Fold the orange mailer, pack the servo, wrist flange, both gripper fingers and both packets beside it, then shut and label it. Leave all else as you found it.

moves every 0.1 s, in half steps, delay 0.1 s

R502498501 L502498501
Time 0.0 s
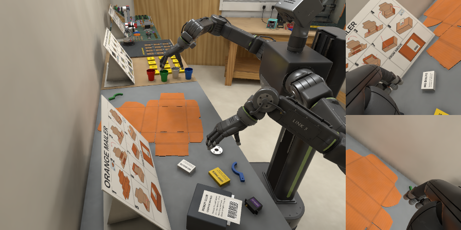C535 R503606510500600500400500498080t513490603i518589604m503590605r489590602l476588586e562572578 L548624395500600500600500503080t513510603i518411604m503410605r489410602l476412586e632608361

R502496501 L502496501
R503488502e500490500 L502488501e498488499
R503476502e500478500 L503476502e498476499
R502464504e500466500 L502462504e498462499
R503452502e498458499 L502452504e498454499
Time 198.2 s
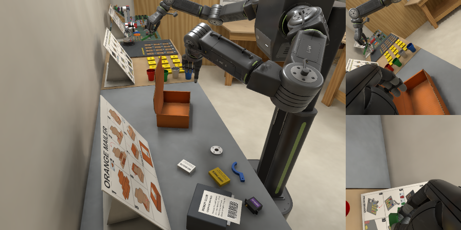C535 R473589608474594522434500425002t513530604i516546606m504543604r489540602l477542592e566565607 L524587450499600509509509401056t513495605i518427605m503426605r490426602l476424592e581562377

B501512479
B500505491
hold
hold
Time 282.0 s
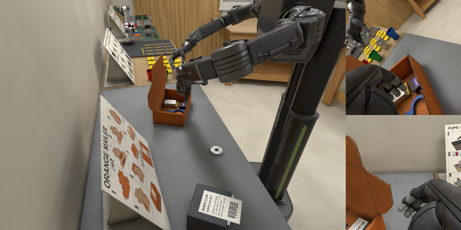C535 R509620554499571429400500501033t512517605i518562605m503562605r489563602l476565592e597567616 L519631479493600501502501400056t512495605i518426606m503426606r490426603l477424591e547554395

L566500383499486495500e593488409
L569500383499486495500t500502500i500498500m500498500r500498500l499496499e604486414
L569502383499486495500
L566500383500486496500t500502500i500498500m500498500r500498500l499496499
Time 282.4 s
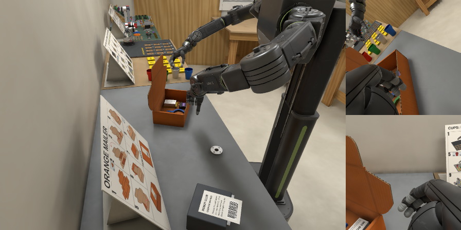C535 R509620554499571429400500501033t512517605i518562605m503562605r489563602l476565592e597567616 L531631458495600500511501401060t512497605i518424606m503424606r490424603l478425592e564551378

L566500383501486494500
L566500383500486493500t500502500m500498500r500498499l500498499
L567502382499486495500l500498499
L565502390499488495500r500499500
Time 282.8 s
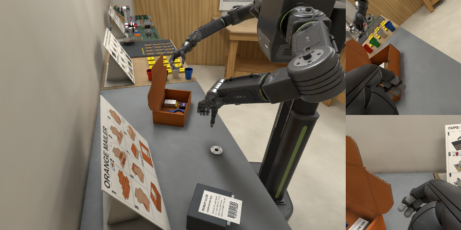C535 R509620554499571429400500501033t512517605i518562605m503562605r489563602l476565592e597567616 L543631437498600501520501402064t512499605i518422606m503422606r490422602l477422591e587549366

L544500424499492497500
L523500462499496497500
hold
hold
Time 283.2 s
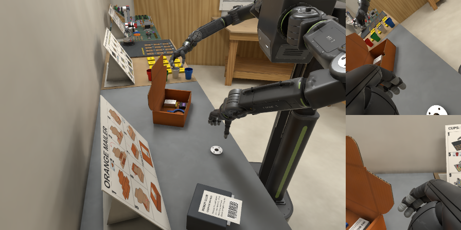C535 R509620554499571429400500501033t512517605i518562605m503562605r489563602l476565592e597567616 L551631423500600501525501403065t512500605i518422606m503421606r489421602l477423591e604547363

hold
L501534505500506500500
L501570514500510500500
L500594519500514500500
